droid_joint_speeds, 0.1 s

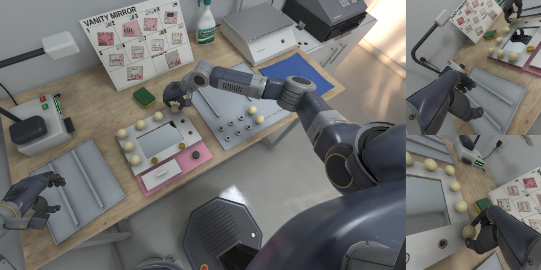R joints 23 66 -82 65 69 -50 -7, 606 -26 939, 0 0 -100, 68 73 0, 18, tips 15 24 124, 16 67 125, 6 45 62, -10 43 56, -22 42 51. L joints 91 53 -60 101 72 -87 -25, 417 421 1043, 0 -1 -100, -94 34 0, 52, tips 15 -14 124, 20 -79 125, 4 -81 126, -13 -81 122, -28 -82 109. Torso joints 656. Base. Camera 153 118 1611, 37 -24 -90, -49 -87 3

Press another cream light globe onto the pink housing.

[0.01, 0.01, 0.00, 0.02, 0.00, -0.01, 0.01, 0.97, -0.002, -0.054, 0.020, -0.008, 0.049, 0.021, 0.000, 0.000, 0.000, 0.000, 0.000, 0.000, 0.000, 0.000, 0.000, 0.00, 0.00, 0.00, 0.00, 0.00, 0.00, 0.00, 0.47, 0.000, 0.000, 0.000, 0.000, 0.000, 0.000, 0.000, 0.000, 0.000, 0.000, 0.000, 0.000, 0.000, 0.000, 0.000, 0.000, 0.000, 0.000, 0.00]
